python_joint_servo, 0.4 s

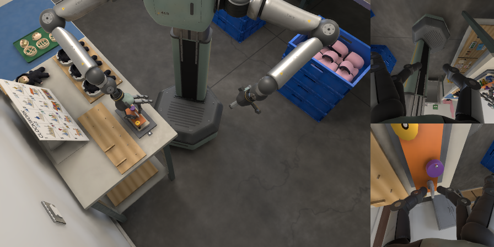R joints 72 54 -103 111 -45 -6 -9, 441 -152 896, 4 42 -91, -85 49 19, 19, tips 0 -20 145, 23 100 131, 0 17 146, -23 99 132. L joints 76 82 -103 123 -68 8 -89, 279 325 945, -25 -32 -91, 79 -61 0, 44, tips 0 31 144, 23 -101 131, 0 -30 146, -23 -102 129. Torso joints 855. Base. Camera 1008 266 2175, -41 -12 -91, -24 97 -1
right.servo_j([1.253, 0.946, -1.803, 1.929, -0.793, -0.098, -0.153])
right.gripper.move(0.019)
right.move_thumb(0.000, -0.020, 0.145)
right.move_index(0.023, 0.100, 0.131)
right.move_middle(0.000, 0.017, 0.146)
right.move_ring(-0.023, 0.099, 0.132)
left.servo_j([1.323, 1.436, -1.797, 2.155, -1.183, 0.133, -1.560])
left.gripper.move(0.044)
left.move_thumb(0.000, 0.031, 0.144)
left.move_index(0.023, -0.101, 0.131)
left.move_middle(0.000, -0.030, 0.146)
left.move_ring(-0.023, -0.102, 0.129)
torso.move(0.855)
base.move(0.000, 0.000, 0.000)

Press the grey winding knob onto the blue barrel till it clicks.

right.servo_j([1.278, 0.961, -1.788, 1.960, -0.823, -0.092, -0.128])
right.gripper.move(0.017)
right.move_thumb(0.000, -0.018, 0.145)
right.move_index(0.023, 0.102, 0.129)
right.move_ring(-0.023, 0.103, 0.129)
left.move_index(0.023, -0.103, 0.129)
left.move_middle(0.000, -0.029, 0.146)
